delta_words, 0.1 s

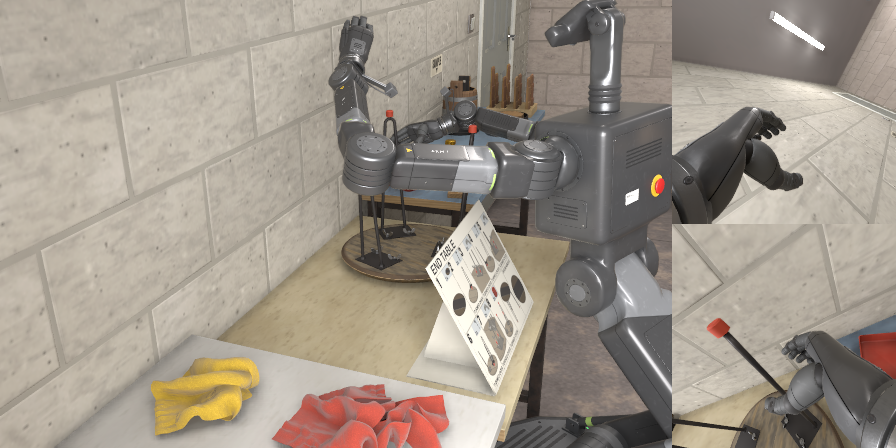R 172 548 1981, -65 44 -62, -66 7 75, 74, tips 15 2 124, 21 91 126, 4 91 125, -12 92 121, -28 94 108. L 46 217 1747, -11 17 98, -34 92 -19, 74, tips 15 -2 124, 21 -91 125, 4 -92 125, -12 -91 121, -27 -92 108. Base. Camera 818, -2 37 93, 100 4 0

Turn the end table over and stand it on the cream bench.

R right 0 close 1t500500500r500500500l500500500 L right 11 down 14 near 14 tipaway 5 cw 5 tipleft 19t500501500i500500500m500500500r500500500l500497500
